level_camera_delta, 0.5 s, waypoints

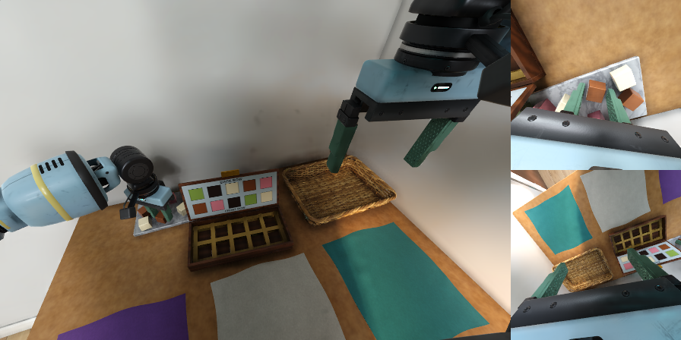R 170 167 202, 0 100 0, -100 0 -10, 110. L -289 492 325, -1 100 0, -97 -1 26, 39. Base. Head -6 43. Camera 525, 0 68 73, 100 0 0

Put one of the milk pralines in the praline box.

L501499500500500500491 B500500500 E499500
